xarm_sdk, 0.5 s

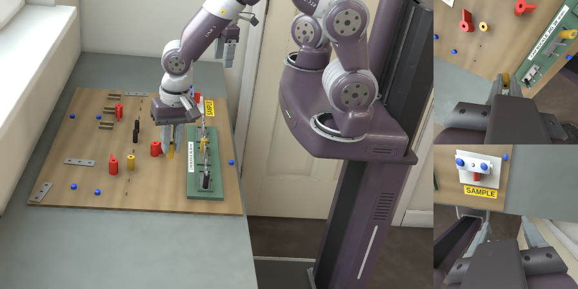R 288 -367 145, 0 1 -100, 34 -94 -1, 68. L 443 167 128, 1 -1 -100, -95 -31 -1, 17. Base. Camera 448 1184 759, -9 -85 -52, -99 5 11
right.set_servo_cartesian([287.9, -367.2, 145.2, -179.5, -0.2, 19.6])
right.set_gripper_position(613)
left.set_servo_cartesian([442.9, 167.1, 128.1, -179.6, -0.4, -71.7])
left.set_gripper_position(157)
base.move(0.0, 0.0, 0.0)

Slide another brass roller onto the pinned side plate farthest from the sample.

right.set_servo_cartesian([287.8, -367.0, 145.3, -179.5, -0.2, 19.6])
left.set_servo_cartesian([357.5, 130.2, 120.2, -180.1, -0.5, -69.6])
left.set_gripper_position(3)
